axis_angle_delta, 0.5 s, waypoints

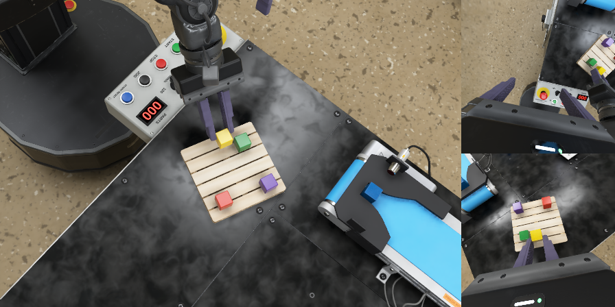R 620 -69 63, 46 -21 -86, -42 -91 0, 24. L 564 163 206, 0 0 -100, 0 -100 0, 110. Camera 797 -366 923, -14 30 -94, 77 63 8

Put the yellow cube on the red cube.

right position: 5.8 -6.9 2.4; rotation: -0.01 0.25 -0.97 1.1; gripper: 0.0
left position: 0.0 0.0 0.0; rotation: 0.33 -0.94 0.02 0.1
